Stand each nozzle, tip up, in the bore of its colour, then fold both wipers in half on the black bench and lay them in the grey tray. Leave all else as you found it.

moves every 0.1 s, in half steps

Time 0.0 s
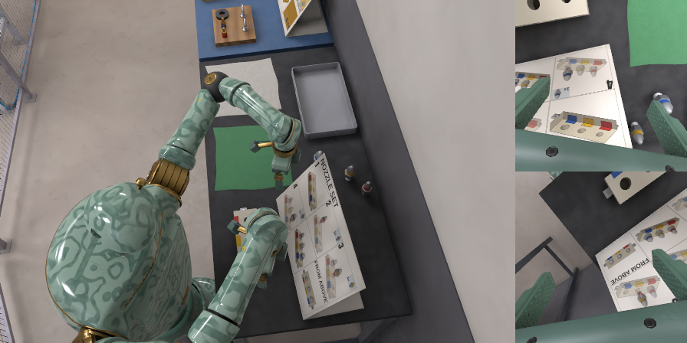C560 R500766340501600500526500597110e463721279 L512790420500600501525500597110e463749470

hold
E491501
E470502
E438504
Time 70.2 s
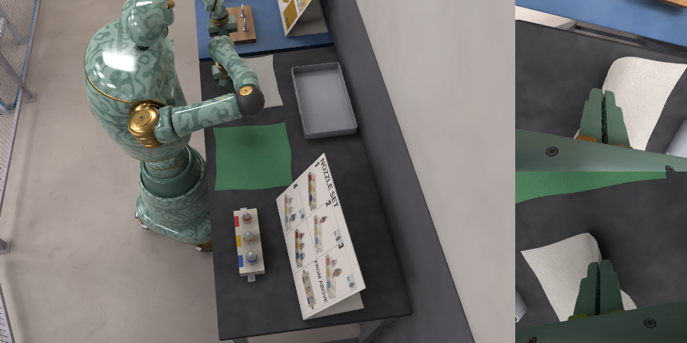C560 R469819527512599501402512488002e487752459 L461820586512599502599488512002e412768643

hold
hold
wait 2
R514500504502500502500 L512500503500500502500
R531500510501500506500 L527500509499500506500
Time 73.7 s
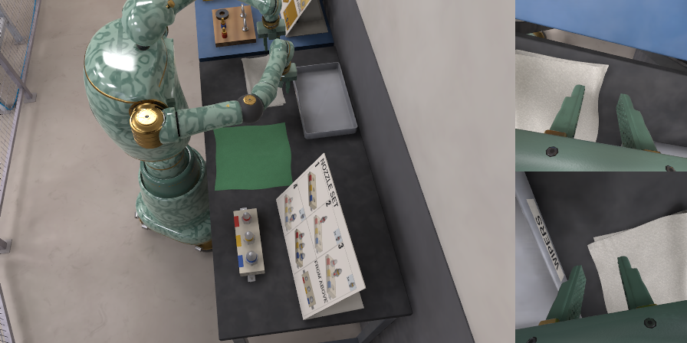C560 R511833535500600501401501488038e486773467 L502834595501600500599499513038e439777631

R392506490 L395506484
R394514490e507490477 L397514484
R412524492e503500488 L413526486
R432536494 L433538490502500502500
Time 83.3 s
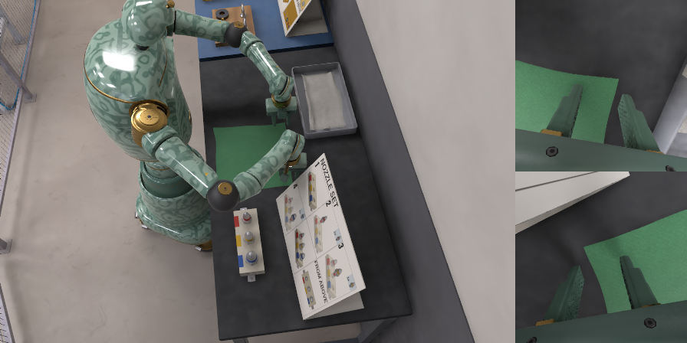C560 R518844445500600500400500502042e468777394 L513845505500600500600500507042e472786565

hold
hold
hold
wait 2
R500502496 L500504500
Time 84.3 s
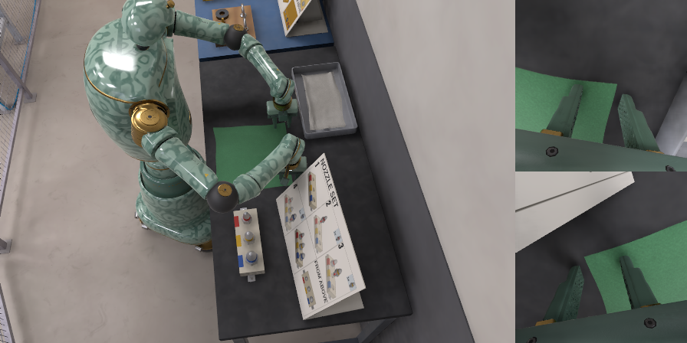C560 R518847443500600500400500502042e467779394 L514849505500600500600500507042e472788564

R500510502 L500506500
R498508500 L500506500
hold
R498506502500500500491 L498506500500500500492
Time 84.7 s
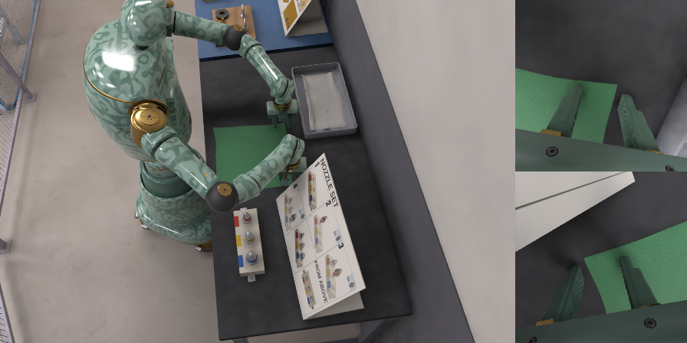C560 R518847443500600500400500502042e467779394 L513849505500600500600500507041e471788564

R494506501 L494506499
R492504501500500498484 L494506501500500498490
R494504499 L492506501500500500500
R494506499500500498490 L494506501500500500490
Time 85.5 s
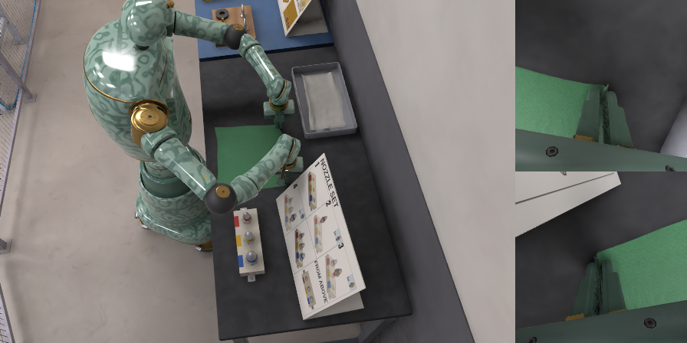C560 R515847443500600500400500502003e466779392 L510849505500600500600500507002e471789565

R488504501 L490506501
L490506501
hold
R494506499
hold
L494506499
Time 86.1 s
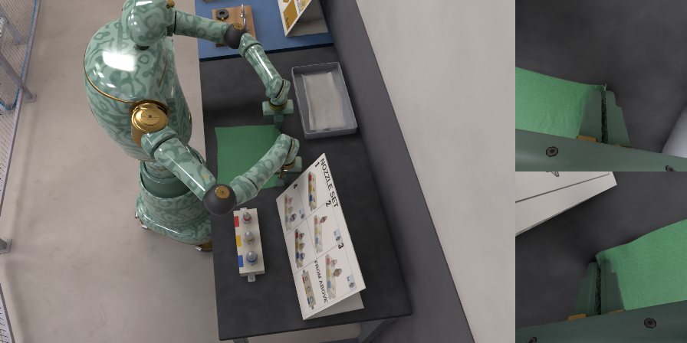C560 R515847443501600500400501502003e465779392 L510849505500600499600500507002e471789566

R494504499
R491494507 L489494507500500500500
R486480517500500500500 L486480519
R482452534500500496500 L482454536502498496500
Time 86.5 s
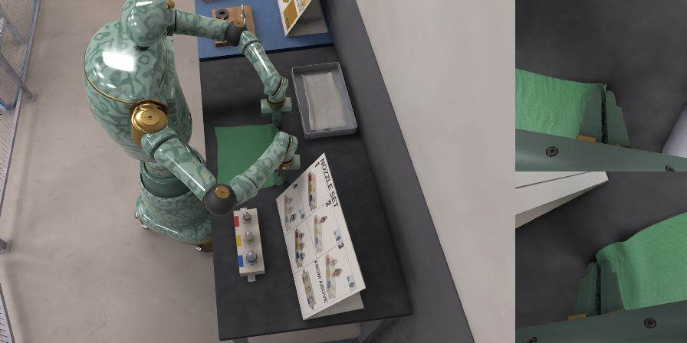C560 R513844446501600500400501503003e465778392 L508846507501600500600499507002e472788569

R480428550501500494500 L476430550503498494500
R477414562501498494500 L471414557501498494500
R477410564500498496500 L471408561500498496500
R479406564501498494500 L475406564503498494500
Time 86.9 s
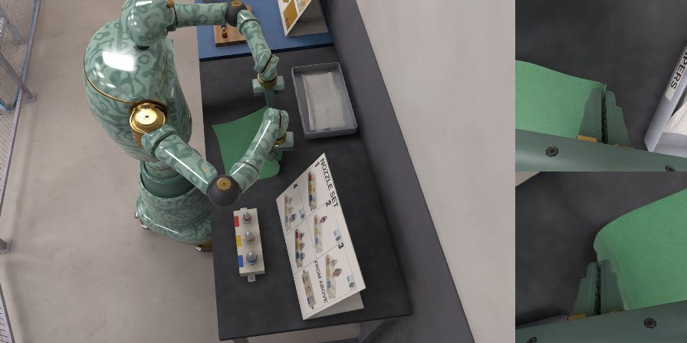C560 R508826458505600501400505502003e469771394 L503828519506600500599494509002e472778584

R485406565501498494500 L479406564503498494500
R491406563501498492500 L487406563503498492500
R499406564501498490500 L493404564503498490500
R507406563501498488500 L501402563503498490500
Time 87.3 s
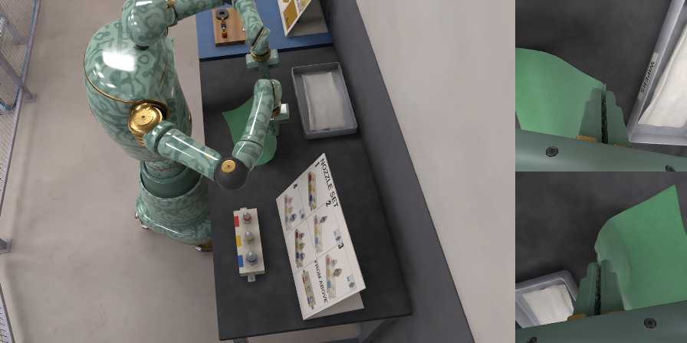C560 R507807472512599501401512500003e475760402 L500809532513599501599487510002e469763597

R513406562501498488500 L507402561503498488500e475442545
R521404563501498488500 L515402560501498488500
R527406561502498486500 L521404559502498486500
R531406560502498484500 L527404559502498484500
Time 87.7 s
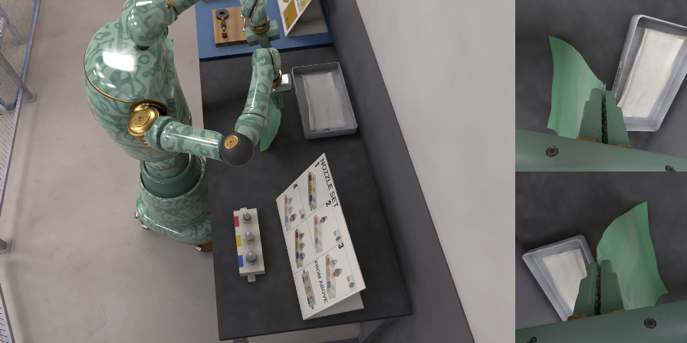C560 R512787485521598502402521499003e480747413 L504789545522598502597478511002e463752606

R531410560502498484500 L527408559504498484500
R505458545 L499458544501498492500
R462528520500500502500 L459530522500498504500
R434574500499500510500 L434576500499500510500
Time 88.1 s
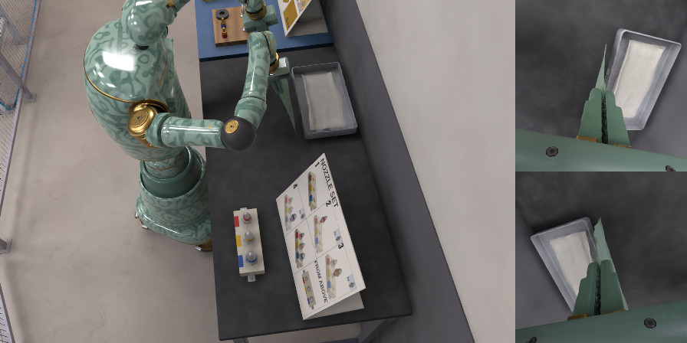C560 R509783492524597503403524499003e481741421 L501785552524597503596476512002e458748613

R425584489499500512500 L426582492501500512500e491540525
R423578489499500510500 L424578491501500510500e494538517
R423574489499500510500 L424574491499500510500e494540515
R423570491499500508500 L423572491499500508500
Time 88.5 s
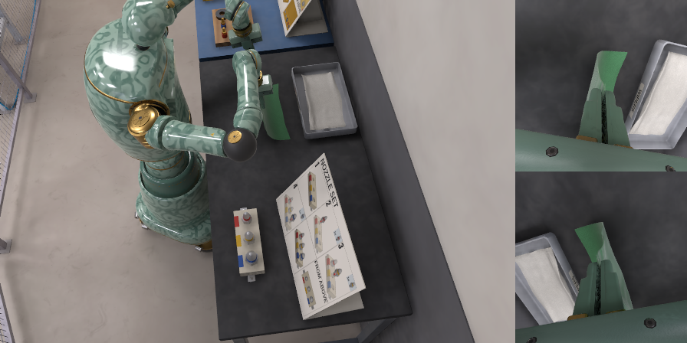C560 R494800490518598502402518498003e481748417 L485802550518598503598482512002e456756617

R423570491499500508500 L424572491499500508500
R425570489499500508500 L424570491499500508500
R425568489499500508500 L426568492499500508500
R436556493499500506500 L438556493499500506500
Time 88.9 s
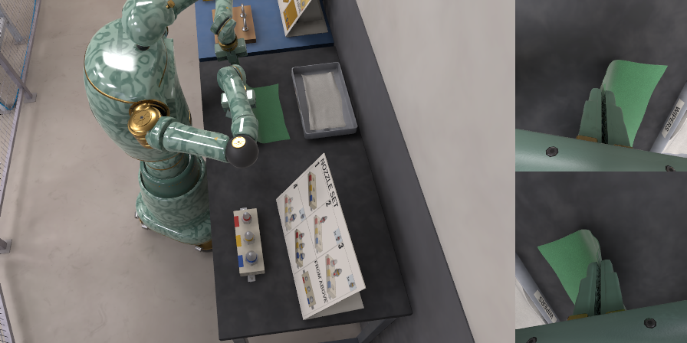C560 R478815488513599501401513498003e482754416 L470816549513599502598486512002e455763619

R452542495e506532505 L452542495500500504500
R472524497500500504500 L472524497
L490510499500500502500
L498502500
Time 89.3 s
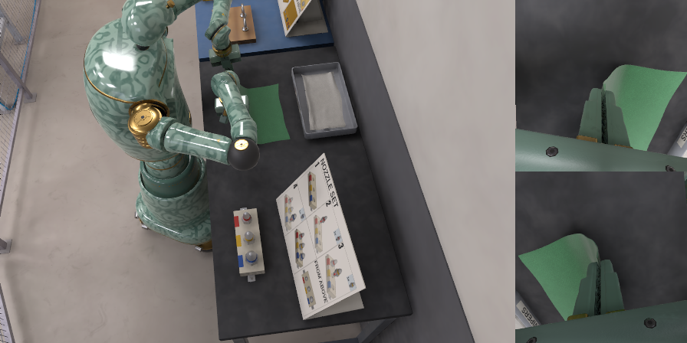C560 R473819488511599501401511498003e483759417 L465821548512599502599488512002e455767619

hold
hold
hold
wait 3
R514500502500498502500 L514500502500500502500
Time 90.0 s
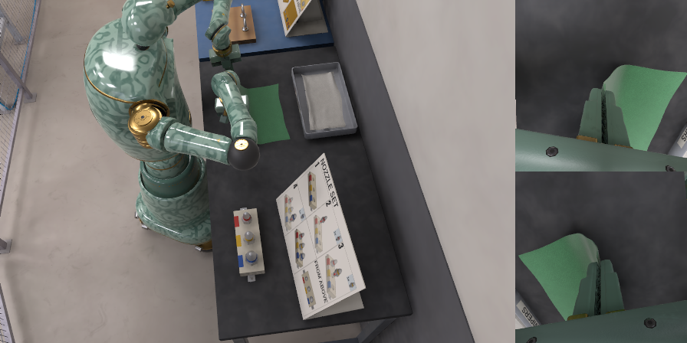C560 R474819488511599501401511498003e483758417 L465821548512599502599488512002e455767619

R532500504500498504500 L532500504499500506500
R558502507499500508500 L557500509497498510500
R579504511499500510500 L579502511497498510500
R591510514499498510500 L591508512497500510500e507524491
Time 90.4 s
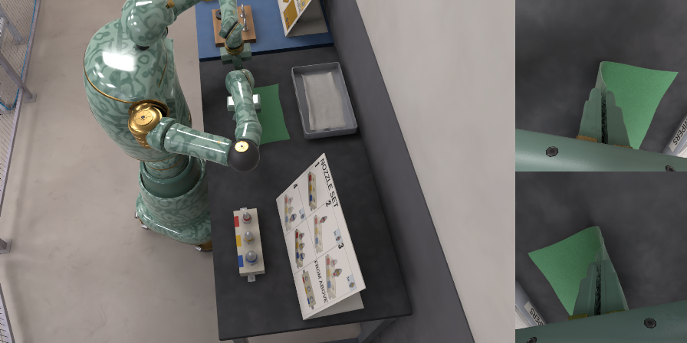C560 R485819489505600500400505498003e483761417 L476821550505600501599495513002e455768619

R595520513499498508500 L593520513499500510500e514530480
R589538512499498506500 L587536510499498506500
R579552511 L579550509
R560558507 L562558507
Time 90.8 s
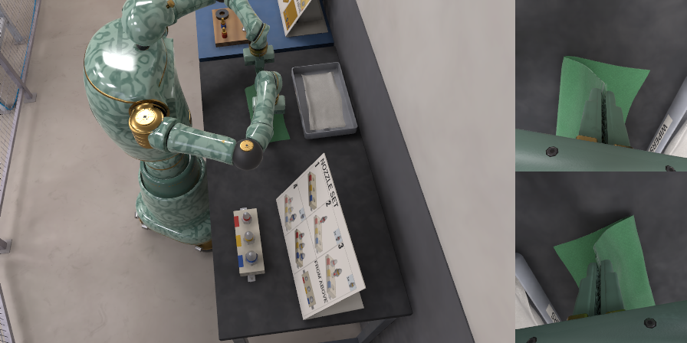C560 R503827492499600499400499496003e485768422 L495828552499600500599501514002e458775614

R544558505 L544560505498500498500
R532558504 L532558504
R526556503 L526556505
R520548500 L520548504
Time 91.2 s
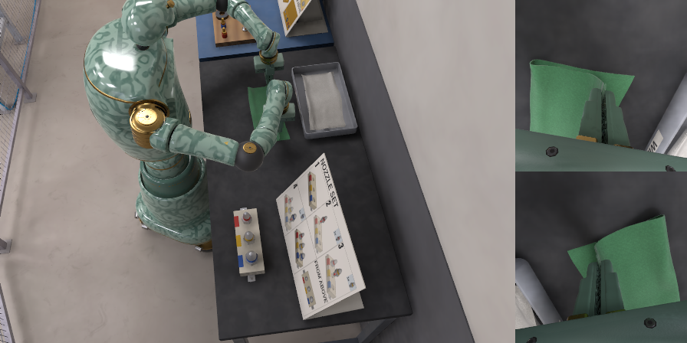C560 R510837493500600500400500496003e485776426 L502839554500600500599501514002e459784611

R514538502502500500518 L514538502500500498518
R514520502 L514520502
R518506502500500498517 L518506502500500500523
R528502503 L528500503
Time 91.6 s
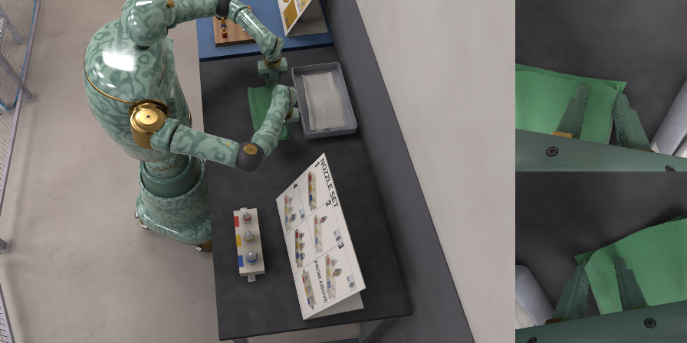C560 R515844493500600500400500496031e485780427 L506846554500600500599500514030e459787609

R536502506500500500503 L536502504500498500504
R543500507 L544500505
R543496507 L542496505
R526496505 L526494503
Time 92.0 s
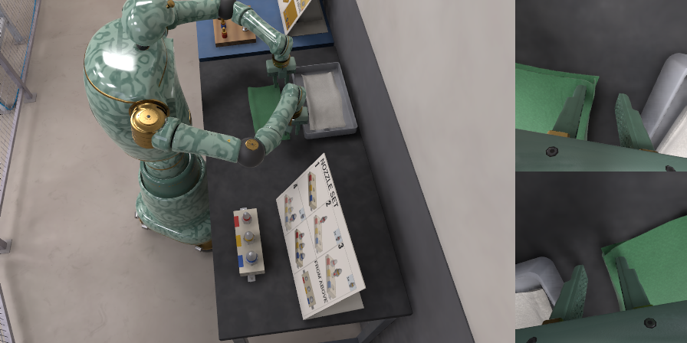C560 R523844494500600500400500496034e486780433 L514846555499600500599501514034e462787604

R508496501
R500498500500500498500 L500498500
hold
R498496500 L500496500
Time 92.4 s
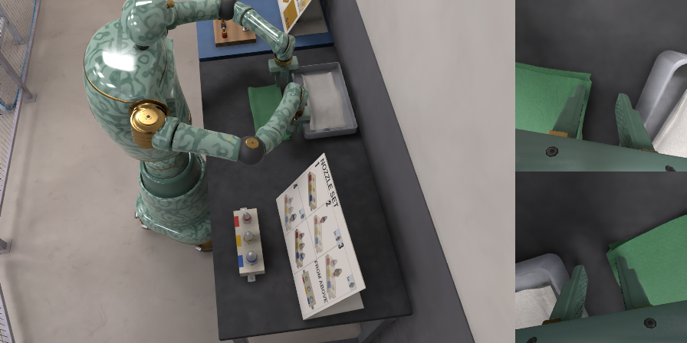C560 R525844494500600500400500496034e486780433 L516846556500600500599500514034e462787604

R498482500 L498482500
R496464500500500500504 L494464499500502500504
R482446498500498500500 L480446496
R460438495500496500500 L462438494
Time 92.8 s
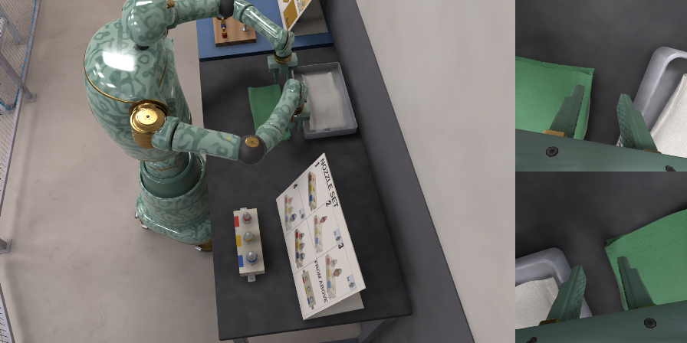C560 R523838494500600500400500496038e487777432 L514839555500600500599500514038e462783605

R430458492500494500500 L431460488
R404488491500492500500 L405490483
R392508490500492502500 L394508480500500500500
R396512490500492502500 L398512480
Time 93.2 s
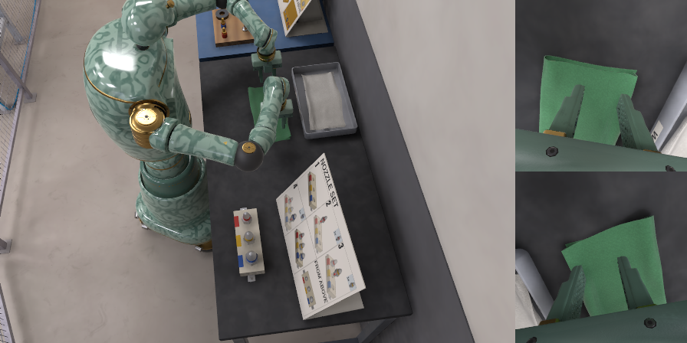C560 R506833493501600500400501491038e485773423 L497835552501600500599499514038e458780613

R412524492500492502500 L413526484e482518516
R434536494500494502500 L435538487e487530507
R460544497 L461544491
R480538498 L482538496
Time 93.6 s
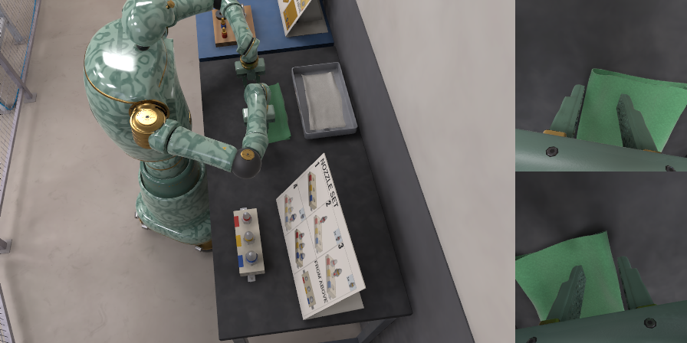C560 R492840491501600500401501487038e484777420 L484842549501600500599499514038e455785615

R492522499500498500500 L494522499
R496508500
hold
hold
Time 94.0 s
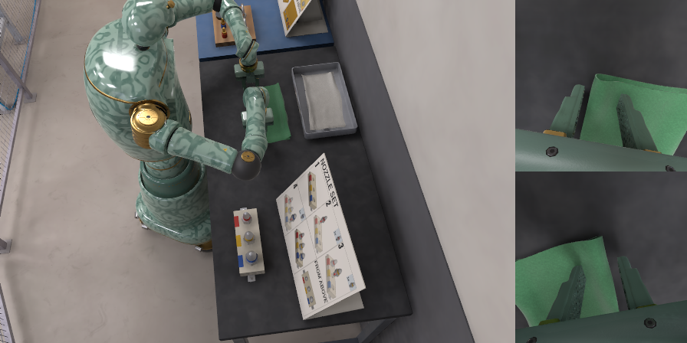C560 R491843491501600500401501486038e483779420 L483845549501600500599500514038e454787615

R500500498 L498502498
R501504492 L498512496
R503508488 L499522494
R501516490 L498518496
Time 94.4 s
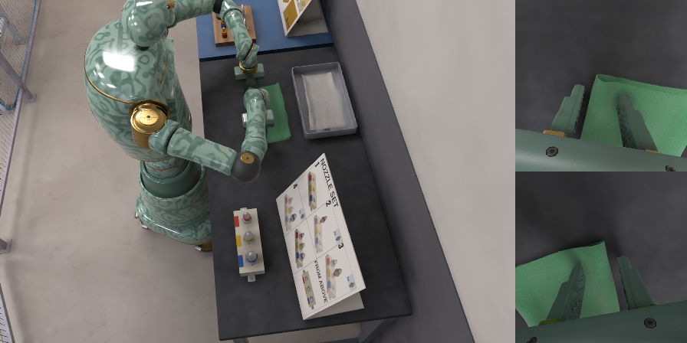C560 R492844490501600500401501486038e483780419 L483848548500600500599500514038e454788615

R500520496 L498510498
R500516500 L498504500
R500510500 L498504500
R498506500 L498506500
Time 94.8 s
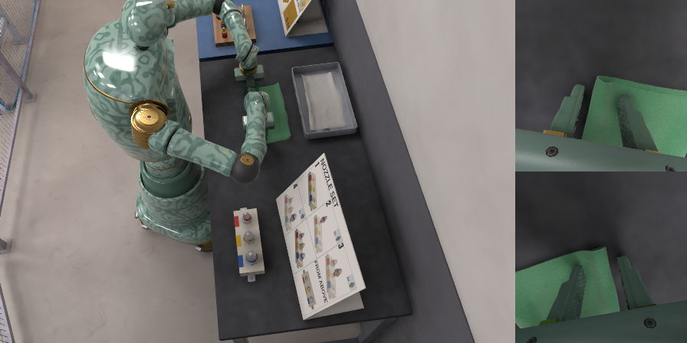C560 R492847490501600500401501486037e482782418 L483848548501600500599499514038e454789614

R500506500500500500491 L500504500500500500490
R504506500 L502504500
R506506501500500502482 L506504501500500502490
R506504501 L508504501
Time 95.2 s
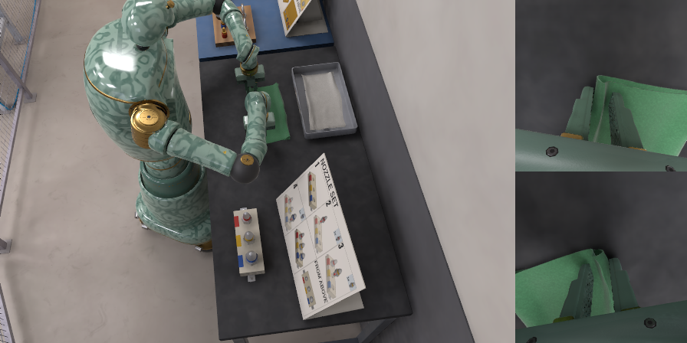C560 R493847490501600500401501486020e482782419 L484848548501600500599499514019e454789614

R508504501500500502490 L510504501500500500490
R510506501 L512504501
R512504501500500500494 L514504504500500500494
R514504502500500500494 L514504504500500500494
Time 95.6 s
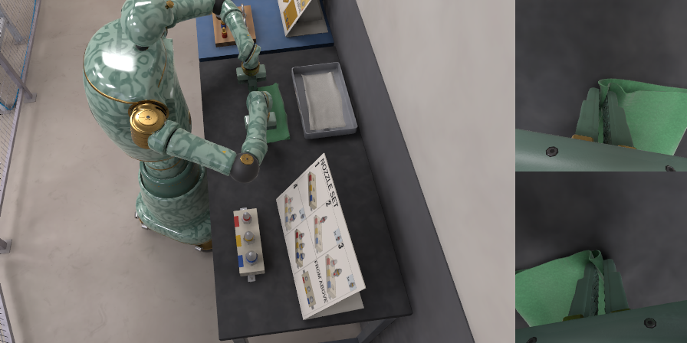C560 R494847490500600500401500486008e482782419 L485848548500600500599500514007e455789614

R514504502 L514506504
R510504501 L512508503
hold
hold
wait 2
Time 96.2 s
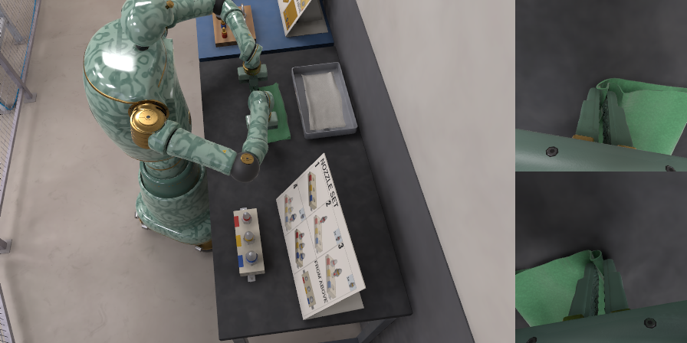C560 R495847490500600500401500486008e483782420 L486848548500600500599500513006e455789613

R510488501500500498500 L512492503
R516468502 L518472504502500498500
R524436505500502496500 L524442505502500496500
R526410505 L526414503
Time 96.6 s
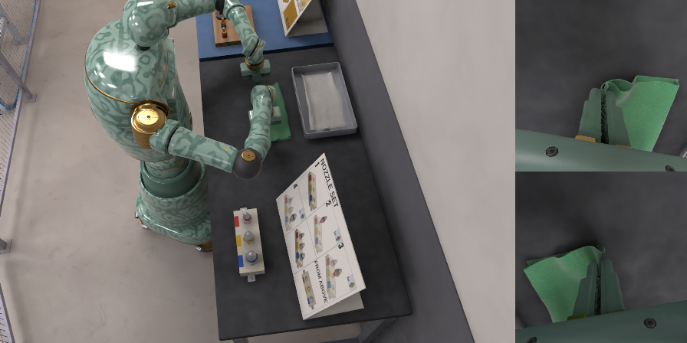C560 R499838491502600501401502487003e484777420 L490840549502600501599498513003e457785613

R529398507501500494500 L532398506501500494500
R533398510501500492500 L538398506501500492500
R541398513499502490500 L543400511503500492500
R547400515499502490500 L549402514503502490500
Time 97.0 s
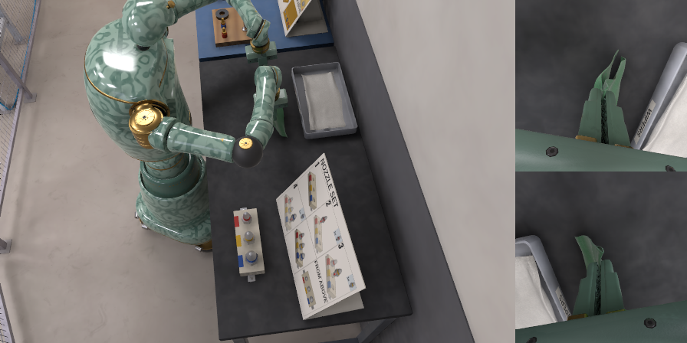C560 R506816493508600501401508487003e485763422 L498818551507600502599493513003e460771613

R560408521502502486500 L560408517502502484500
R574420525502500480500 L574420523502500480500
R588442524503500476500 L590442524502500478500e510490485
R602460524503500476500 L604460522503500476500
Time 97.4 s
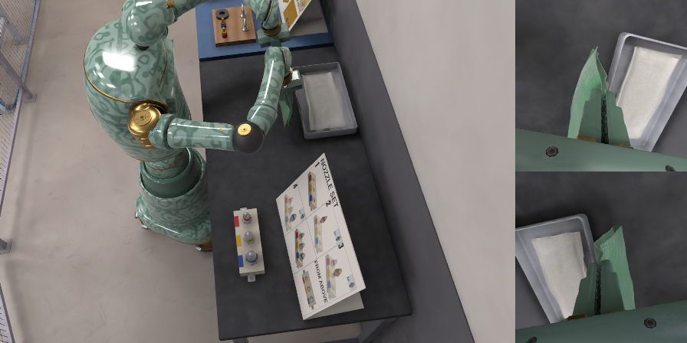C560 R523801498521598502403521488003e486755428 L515803555520598503597479512003e461763611

R610480521503500476500 L613480519503500474500
R613492519503500474500 L615492517503500474500
R615502517505500474500 L615500517503500474500
R615504517505500474500 L615502515503500474500
